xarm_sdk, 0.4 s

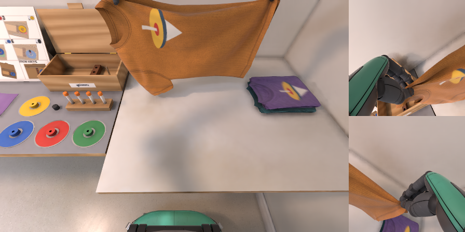R 617 -251 365, 5 -1 -100, 100 0 5, 0, tips 15 44 124, 22 51 126, 4 50 126, -12 47 122, -28 49 110. L 618 146 361, 5 0 -100, -100 1 -5, 2, tips 13 -36 125, 22 -53 126, 3 -52 126, -13 -48 122, -27 -49 109. Base. Head 0 45. Camera 139 0 477, 61 0 -79, 0 -100 0
right.set_servo_cartesian([616.6, -251.4, 365.1, 177.0, 0.4, 89.9])
right.set_gripper_position(0)
right.move_thumb(15.1, 43.5, 123.9)
right.move_index(21.6, 51.2, 125.7)
right.move_middle(4.4, 50.2, 126.0)
right.move_ring(-12.2, 47.1, 121.9)
right.move_little(-27.6, 49.0, 109.5)
left.set_servo_cartesian([618.0, 146.4, 360.7, -177.1, -0.1, -90.8])
left.set_gripper_position(17)
left.move_thumb(13.4, -35.6, 125.0)
left.move_index(22.1, -53.0, 126.0)
left.move_middle(3.4, -51.9, 126.1)
left.move_ring(-12.9, -47.5, 122.4)
left.move_little(-27.5, -48.9, 109.2)
base.move(0.0, 0.0, 0.0)
head.move(-0.1, 44.7)

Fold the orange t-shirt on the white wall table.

right.set_servo_cartesian([622.5, -251.1, 375.8, 176.8, 0.4, 90.0])
right.move_thumb(19.8, 78.0, 103.0)
right.move_index(18.5, 30.4, 115.5)
right.move_middle(4.8, 38.3, 119.0)
right.move_ring(-12.2, 47.0, 121.9)
right.move_little(-28.0, 49.8, 109.5)
left.set_servo_cartesian([622.5, 146.9, 374.5, -176.9, -0.1, -89.8])
left.set_gripper_position(0)
left.move_thumb(16.5, -56.1, 117.0)
left.move_index(20.6, -42.8, 121.8)
left.move_middle(4.6, -45.2, 122.5)
left.move_ring(-12.6, -47.0, 122.0)
left.move_little(-27.4, -49.6, 109.2)
base.move(0.0, -0.1, 0.0)
head.move(-0.2, 44.7)
